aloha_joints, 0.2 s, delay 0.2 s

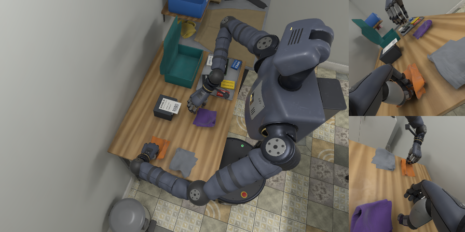R joints 51 60 -92 140 22 -57 51, 333 -118 128, 0 0 -100, 75 67 0, 42, tips 15 18 124, 21 75 126, 4 75 125, -12 76 122, -27 78 109. L joints 53 26 -68 52 109 -72 -97, 545 131 33, -3 -14 -99, 26 96 -14, 0, tips 16 -37 125, 22 -52 125, 4 -52 126, -12 -47 122, -28 -49 109. Torso joints 810. Base. Camera 386 500 1217, 6 -46 -89, -99 -11 -1
[0.924, 0.460, -1.195, 0.908, 1.904, -1.250, -1.687, 0.00, 0.016, -0.037, 0.125, 0.022, -0.052, 0.125, 0.004, -0.052, 0.126, -0.012, -0.047, 0.122, -0.028, -0.049, 0.109, 0.897, 1.043, -1.608, 2.440, 0.380, -0.994, 0.899, 0.44, 0.015, 0.018, 0.124, 0.021, 0.075, 0.126, 0.004, 0.075, 0.125, -0.012, 0.076, 0.122, -0.027, 0.078, 0.109, 0.810, 0.000, 0.000, 0.000]

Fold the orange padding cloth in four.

[0.924, 0.455, -1.185, 0.854, 1.907, -1.272, -1.734, 0.00, 0.017, -0.062, 0.114, 0.020, -0.039, 0.120, 0.005, -0.043, 0.122, -0.012, -0.047, 0.122, -0.028, -0.049, 0.109, 0.897, 1.042, -1.608, 2.440, 0.380, -0.994, 0.899, 0.45, 0.015, 0.018, 0.124, 0.021, 0.075, 0.125, 0.004, 0.075, 0.125, -0.012, 0.076, 0.121, -0.027, 0.078, 0.109, 0.810, 0.000, 0.000, 0.000]
